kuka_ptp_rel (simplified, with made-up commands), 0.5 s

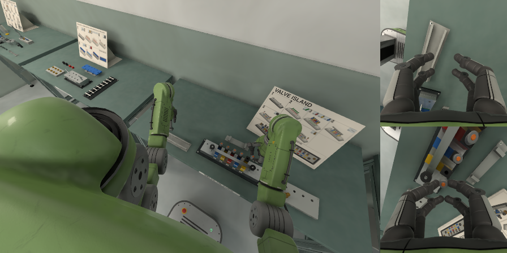R joints -13 0 44 74 104 165 82, 501 -103 130, 0 -1 -100, 82 57 -1, 14, tips 18 -15 147, 18 15 147, -18 9 144, -18 -7 145. L joints 28 -10 59 61 125 141 -62, 454 394 101, 0 0 -100, 93 36 0, 38, tips 18 27 147, 18 -27 147, -18 -27 147, -18 27 147. Torso joints 798. Base. Camera 95 39 783, 49 29 -82, 52 -86 0

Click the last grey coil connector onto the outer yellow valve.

R: PTP_REL {A1 -1.55, A2 -0.11, A3 2.49, A4 -2.44, A5 0.22, A6 -0.24, A7 1.77}
R: GRIP(0.0)
